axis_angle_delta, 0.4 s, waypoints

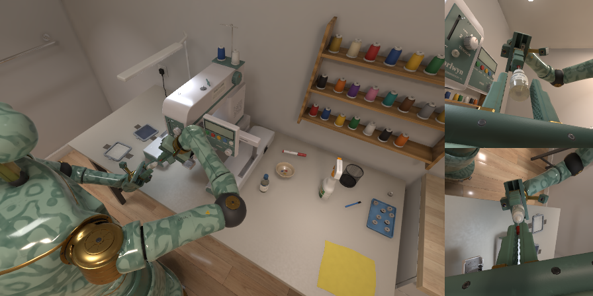R 408 -38 317, -29 65 -70, -30 63 71, 5. L 381 11 259, 29 -64 71, -91 -41 1, 35. Base. Camera 56 -559 1014, 56 37 -74, 54 -84 -1

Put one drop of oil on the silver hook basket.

right position: 0.1 0.0 -0.1; gripper: 0.0
left position: 0.0 0.0 0.0; rotation: -0.77 -0.38 0.51 0.6; gripper: 2.9
base: 0.0 0.0 0.0
